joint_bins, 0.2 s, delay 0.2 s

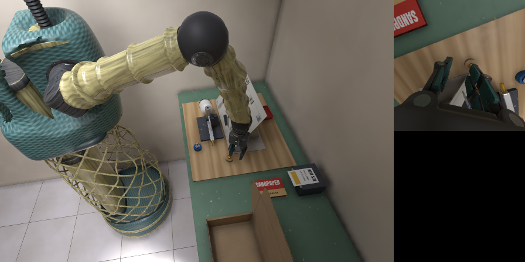R joints 124 29 5 109 -60 -23 -7, 656 -373 92, 0 0 -100, -69 73 0, 40. Torso joints 836. Base. Camera 319 -926 1014, 16 63 -76, 95 -32 -6

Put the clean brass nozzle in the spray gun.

128 125 127 130 128 131 132 90 128 128 128 128
